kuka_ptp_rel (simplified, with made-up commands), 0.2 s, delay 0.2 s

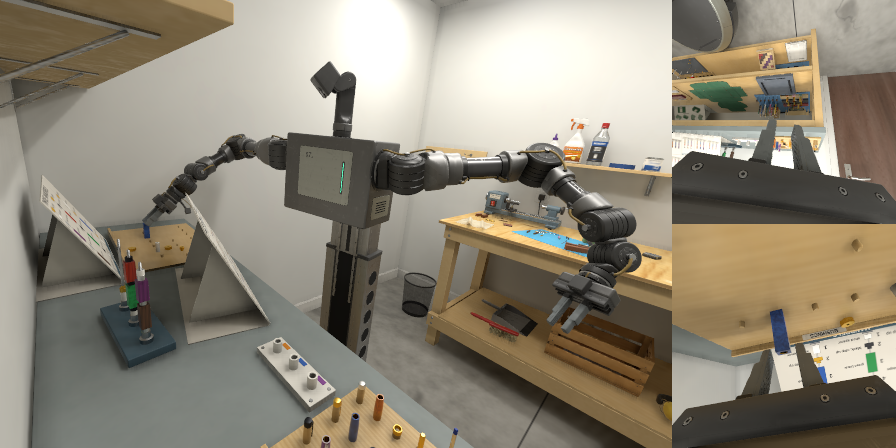R joints 84 106 -113 106 -15 -11 92, 396 -682 939, 70 -14 -69, 20 98 0, 32. L joints 72 131 -110 88 -35 51 27, 94 702 975, 59 -32 -74, 54 84 7, 22. Torso joints 771. Base. Camera 917 616 1341, -79 -55 -28, -59 80 9

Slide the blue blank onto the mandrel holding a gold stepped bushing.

R: PTP_REL {A1 -0.11, A2 -0.15, A3 -0.16, A4 -0.04, A5 0.26, A6 -0.07, A7 0.03}
